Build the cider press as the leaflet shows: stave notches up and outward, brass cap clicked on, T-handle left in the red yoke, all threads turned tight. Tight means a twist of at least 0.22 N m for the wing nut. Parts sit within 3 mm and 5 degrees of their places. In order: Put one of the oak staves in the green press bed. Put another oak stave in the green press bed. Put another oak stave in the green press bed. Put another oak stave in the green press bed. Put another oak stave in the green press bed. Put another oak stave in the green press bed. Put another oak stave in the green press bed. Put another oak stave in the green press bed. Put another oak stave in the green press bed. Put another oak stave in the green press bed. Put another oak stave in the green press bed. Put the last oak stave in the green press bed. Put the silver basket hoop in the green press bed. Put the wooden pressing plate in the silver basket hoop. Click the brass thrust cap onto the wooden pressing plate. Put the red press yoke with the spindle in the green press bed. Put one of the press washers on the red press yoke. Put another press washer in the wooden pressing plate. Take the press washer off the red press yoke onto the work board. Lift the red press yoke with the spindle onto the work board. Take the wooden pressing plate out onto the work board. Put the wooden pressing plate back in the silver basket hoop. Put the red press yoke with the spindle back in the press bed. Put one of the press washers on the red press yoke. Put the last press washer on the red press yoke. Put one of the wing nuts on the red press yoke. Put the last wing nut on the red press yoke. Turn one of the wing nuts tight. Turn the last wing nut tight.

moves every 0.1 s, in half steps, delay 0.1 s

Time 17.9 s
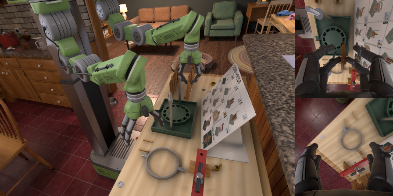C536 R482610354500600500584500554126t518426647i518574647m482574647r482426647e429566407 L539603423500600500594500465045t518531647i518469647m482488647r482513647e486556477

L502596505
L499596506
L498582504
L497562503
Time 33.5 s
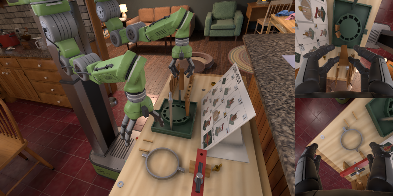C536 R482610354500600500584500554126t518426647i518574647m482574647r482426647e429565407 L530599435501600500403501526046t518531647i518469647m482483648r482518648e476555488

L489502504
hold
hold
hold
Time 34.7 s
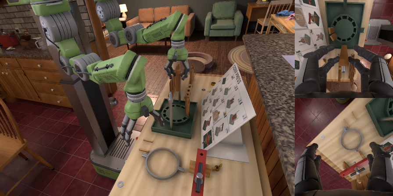C536 R482610354500600500584500554126t518426647i518574647m482574647r482426647e429565407 L526603435500600500406500534046t518531647i518469647m482483648r482518648e474557489

L500596500
L499596502
L499584502498500499500
L499562502
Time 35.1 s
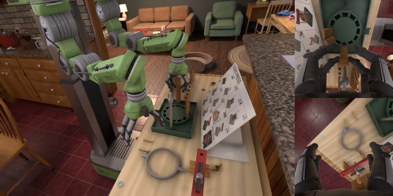C536 R482610354500600500584500554126t518426647i518574647m482574647r482426647e429565407 L526621435500600500406500535046t518531647i518469647m482483648r482518648e473568490

L498544504
L498536504
L498532504
L500522504i500498500
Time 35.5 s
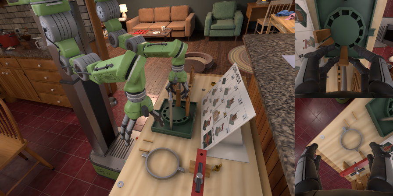C536 R482610354500600500584500554126t518426647i518574647m482574647r482426647e429565407 L526631435500600500406500535044t518531647i518471646m482483648r482518648e472573490

L501508503i500496500
hold
Li501495501
Li501496501m500510497r500490497
Li500499500m500503499r500496499
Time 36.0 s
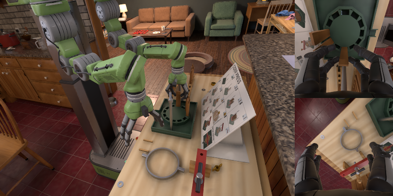C536 R482610354500600500584500554126t518426647i518574647m482574647r482426647e429565407 L526633435501600499407501536044t518531647i518471647m482483648r482518648e472574491

L502498505t500501500m500499500r500501500
Lt500502500i500498500m500499500r500501500
L500494504t500503500i500496500m500499500r500502500
L500474504t500503500i500495500m500498500r500502500
L500450504t500503500i500492500m500497500r500503500
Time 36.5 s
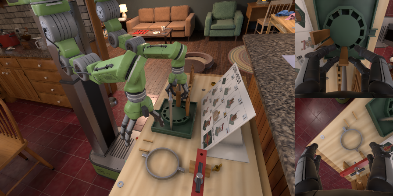C536 R482610354500600500584500554126t518426647i518574647m482574647r482426647e429565407 L526632435501600500407501536045t518534647i518472646m482481648r482521648e472574491

L501414512t500501500i500492500
L504392521t500499500i500495500m500497499r500503499e508452506
Re503506497 L510392542t500497500i500501500m500493499r500507499e510454513
L515410559t500496500i500503500m500490499r500509499
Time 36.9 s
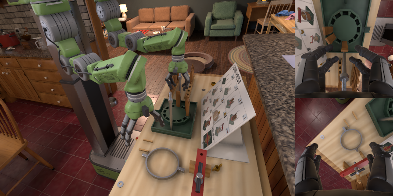C536 R482610354500600500584500554126t518426647i518574647m482574647r482426647e429565407 L527615437501600499406501535053t518535647i518465646m482478647r482524647e472568491

L525444583i500504500r500507499
L534472602501498503500m500496500r500503500
L544500618m500499500
L550516625
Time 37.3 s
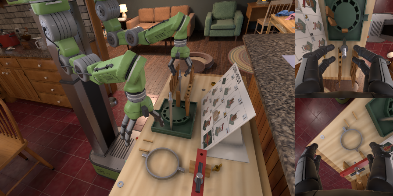C536 R482610354500600500584500554126t518426647i518574647m482574647r482426647e429566407 L533605454500600499406501535046t518531647i518468646m482469647r482531647e473563499

Re503498499 L554528626e518530547
L555532623
L556534621
L557532619
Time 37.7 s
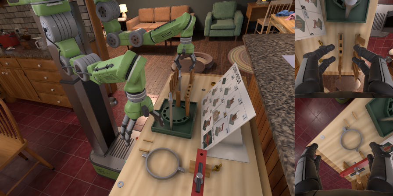C536 R482610354500600500584500554126t518426647i518574647m482574647r482426647e429566407 L545611479500600499406500535046t518531647i518469646m482469647r482531647e476568509

L555536618
L555538618
L552544615
L548552604
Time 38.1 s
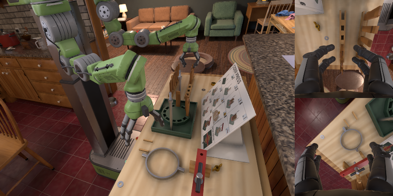C536 R482610354500600500584500554126t518426647i518574647m482574647r482426647e429565407 L557619503499600499406499535046t518531647i518469646m482469647r482531647e482572518

L536562577
L523568547
L508566521503500497500
L500558504
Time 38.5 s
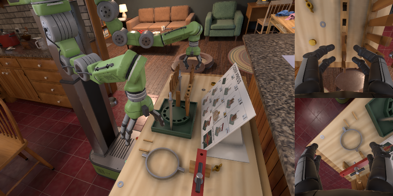C536 R482610354500600500584500554126t518426647i518574647m482574647r482426647e429566407 L564632517499600499406499534046t518531647i518469646m482469647r482531647e488576524

L496536498
hold
hold
hold
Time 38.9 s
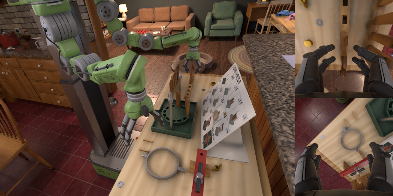C536 R482610354500600500584500554126t518426647i518574647m482574647r482426647e429565407 L564638517499600500406499534046t518531647i518469646m482469647r482531647e487580525

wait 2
L499500497
hold
L499500497
hold
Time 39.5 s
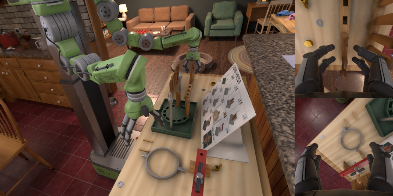C536 R482610354500600500584500554126t518426647i518574647m482574647r482426647e429565407 L564638517500600500406499535046t518531647i518469646m482469647r482531647e487580524

hold
L497498501
L497496501
L496494500498500499500
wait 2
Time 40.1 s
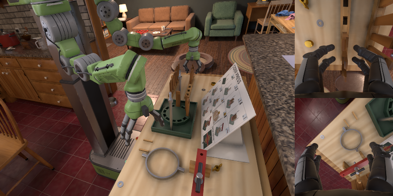C536 R482610354500600500584500554126t518426647i518574647m482574647r482426647e429565407 L564638516500600500406500535046t518531647i518469646m482469647r482531647e487580524

hold
Lm500510500r500492500
L498498499m500514499r500486499
Lm500514499r500486499
Lm500514498r500486498
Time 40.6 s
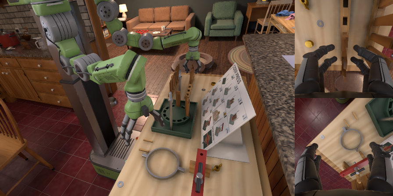C536 R482610354500600500584500554126t518426647i518574647m482574647r482426647e429565407 L564638516500600500406500534046t518531647i518469646m482477647r482525647e487580524

Lm500514497r500486497
Lm500513497r500486497
Lm500514496r500486496
Lm500514495
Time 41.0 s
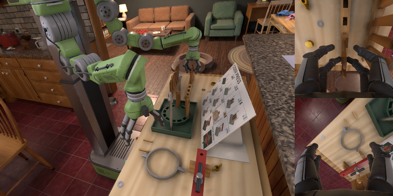C536 R482610354500600500584500554126t518426647i518574647m482574647r482426647e429565407 L564638516500600500406500535046t518531647i518469646m482487646r482513646e487580524

hold
Lr500486495
Lm500514495
hold
L497496501
L497474501
L500446500
L513426490500496500500
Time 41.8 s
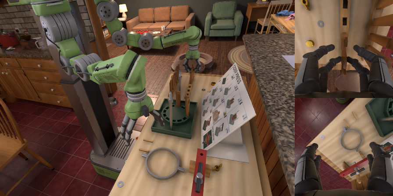C536 R482610354500600500584500554126t518426647i518574647m482574647r482426647e429566407 L564635516500600500406500535046t518531647i518469646m482488647r482513647e487579524

L526420476500490500500
L530428452500480500500
L523440427500472500500
L501450398500464500500
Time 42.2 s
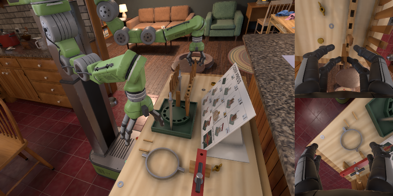C536 R482610354500600500584500554126t518426647i518574647m482574647r482426647e429565407 L569620509500600500403500525046t518531647i518469646m482488647r482513647e492569522

L477452378498458499500
L459458370498454499500
L448462370499452502500
L445466371499454502500
